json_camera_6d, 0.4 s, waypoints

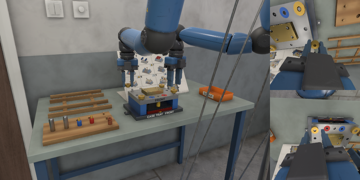R 185 -35 869, 1 95 31, -81 19 -55, 42. L -34 -29 890, 1 95 31, -100 3 -5, 28. Base. Camera 384, -1 -95 -31
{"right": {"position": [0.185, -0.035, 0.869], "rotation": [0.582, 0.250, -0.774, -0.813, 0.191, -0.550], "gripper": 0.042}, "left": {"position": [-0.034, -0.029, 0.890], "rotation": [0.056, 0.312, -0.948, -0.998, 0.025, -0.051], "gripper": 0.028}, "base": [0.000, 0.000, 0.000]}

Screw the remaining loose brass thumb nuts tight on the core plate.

{"right": {"position": [0.184, -0.035, 0.869], "rotation": [0.581, 0.250, -0.774, -0.814, 0.189, -0.550], "gripper": 0.042}, "left": {"position": [-0.016, -0.027, 0.911], "rotation": [0.056, 0.316, -0.947, -0.998, 0.029, -0.050], "gripper": 0.018}, "base": [0.000, 0.000, 0.000]}
